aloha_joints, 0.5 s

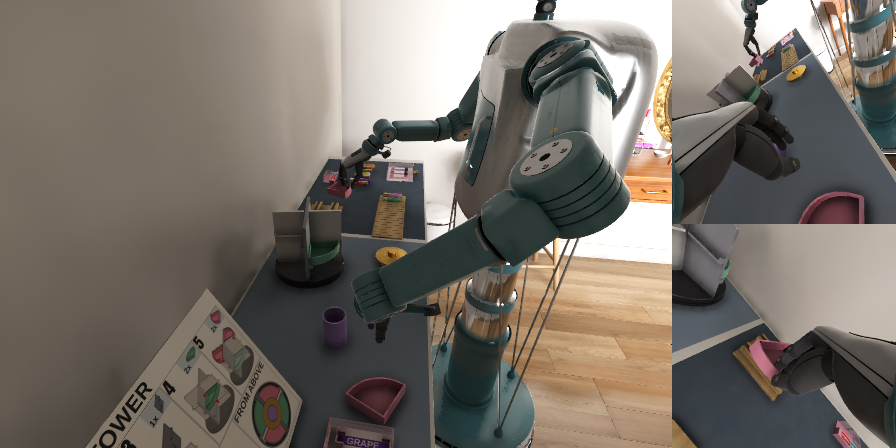R joints 12 36 -24 101 25 -55 18, 471 -263 926, 6 1 -100, 98 20 6, 0, tips 15 40 124, 23 54 126, 6 54 125. L joints 50 75 -92 83 139 -46 -100, 319 402 911, -7 -6 -100, -32 95 -4, 22, tips 15 -28 124, 24 -66 125, 7 -65 125. Torso joints 461. Base. Camera 294 948 1465, 16 -85 -49, -98 -18 -2
[0.881, 1.312, -1.599, 1.440, 2.426, -0.795, -1.742, 0.23, 0.015, -0.028, 0.124, 0.024, -0.066, 0.125, 0.007, -0.065, 0.125, 0.205, 0.621, -0.418, 1.759, 0.436, -0.961, 0.307, 0.00, 0.015, 0.040, 0.124, 0.023, 0.054, 0.126, 0.006, 0.054, 0.125, 0.461, 0.000, 0.000, 0.000]

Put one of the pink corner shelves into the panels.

[0.829, 1.187, -1.582, 1.126, 2.412, -1.038, -2.011, 0.23, 0.015, -0.028, 0.124, 0.024, -0.065, 0.125, 0.007, -0.066, 0.125, 0.332, 0.539, -0.614, 1.810, 0.550, -0.990, 0.099, 0.00, 0.016, 0.050, 0.121, 0.022, 0.048, 0.124, 0.006, 0.048, 0.122, 0.461, 0.000, 0.000, 0.000]
